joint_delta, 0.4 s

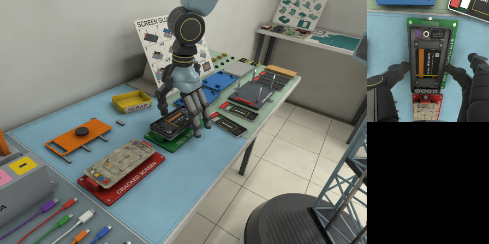R joints 21 52 14 108 -27 24 -128, 667 -110 855, -1 0 -100, -77 63 1, 79, tips 0 -53 176, 30 95 176, 0 49 178, -30 95 176. Torso joints 624. Camera 740 553 1285, -12 -82 -56, -99 8 10

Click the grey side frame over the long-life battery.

R502496502502501504499485t500509499i500500500m500487499r500500500
